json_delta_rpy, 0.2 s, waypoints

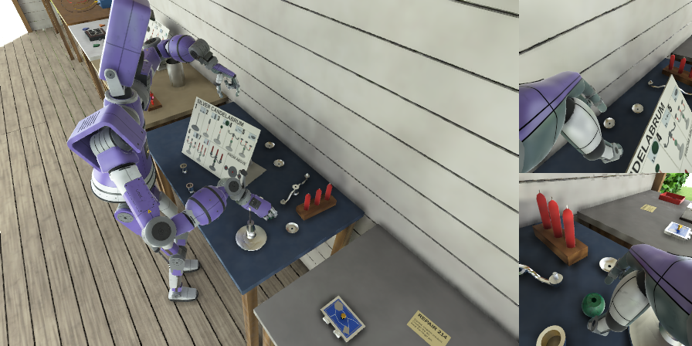R 509 -197 54, 27 33 -90, 78 -63 0, 39, tips 15 9 125, 15 84 126, 7 44 74, -10 40 66. L 381 265 332, 4 -34 -94, -100 -9 -1, 37, tips 15 -11 124, 15 -82 125, 6 -44 74, -10 -40 66. Base. Camera 424 -980 1035, 5 72 -70, 100 -8 -1

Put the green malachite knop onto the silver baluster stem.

{"right": {"position": {"x": 9.5, "y": 5.8, "z": -21.9}, "rotation": {"roll": -0.1, "pitch": -0.1, "yaw": -0.1}, "thumb": {"thumb_x": 0.0, "thumb_y": -0.3, "thumb_z": 0.0}, "index": {"index_x": 0.0, "index_y": 0.2, "index_z": 0.0}, "middle": {"middle_x": 0.0, "middle_y": 0.0, "middle_z": -0.6}, "ring": {"ring_x": 0.0, "ring_y": -0.1, "ring_z": -0.7}}, "left": {"position": {"x": 0.1, "y": 0.0, "z": 0.1}, "thumb": {"thumb_x": 0.0, "thumb_y": -0.1, "thumb_z": 0.0}, "index": {"index_x": 0.0, "index_y": -0.2, "index_z": 0.0}, "middle": {"middle_x": 0.0, "middle_y": -0.1, "middle_z": -0.4}, "ring": {"ring_x": -0.1, "ring_y": -0.6, "ring_z": -0.8}}, "base": {"forward": -0.1, "left": 0.0, "turn_left": 0.0}}
